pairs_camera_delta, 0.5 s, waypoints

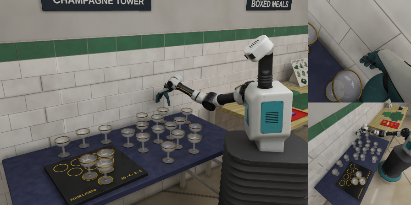R 67 3 1998, 0 94 33, -78 -21 59, 96, tips 15 -11 123, 21 105 124, 4 105 125, -12 105 122, -28 103 102. Base. Camera 825, 0 -94 -33

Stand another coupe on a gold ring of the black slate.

position x=-2 y=+50 z=+19 rotation rx=+0.0 ry=+0.0 rz=+0.0 grip=-4 thumb thumb_x=+0 thumb_y=+9 thumb_z=+1 index index_x=+0 index_y=-7 index_z=+1 middle middle_x=+0 middle_y=-6 middle_z=+0 ring ring_x=+0 ring_y=-5 ring_z=+0 little little_x=+0 little_y=-10 little_z=+5 | base forward=+0 left=+0 turn_left=+0.0
